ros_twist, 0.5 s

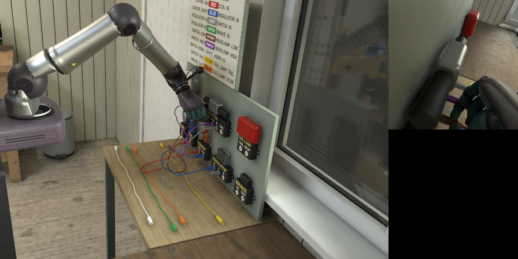R 649 -101 208, 35 -17 -92, -16 -98 12, 0, tips 14 36 106, 18 55 110, 7 45 63, -10 43 56, -22 41 51. Base. Camera -85 -1220 742, 49 78 -39, 86 -50 7

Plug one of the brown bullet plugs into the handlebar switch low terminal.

twist: {linear: {x: -0.014, y: -0.002, z: -0.004}, angular: {x: 0.00, y: 0.01, z: -0.01}}
gripper: {position: 0.004}
thumb: {thumb_x: -0.013, thumb_y: -0.048, thumb_z: 0.027}
index: {index_x: -0.012, index_y: 0.050, index_z: 0.034}
middle: {middle_x: 0.000, middle_y: 0.000, middle_z: 0.000}
ring: {ring_x: 0.000, ring_y: 0.000, ring_z: 0.000}
little: {little_x: 0.000, little_y: 0.000, little_z: 0.000}
cmd_vel: {linear: {x: 0.001, y: 0.000}, angular: {z: 0.001}}
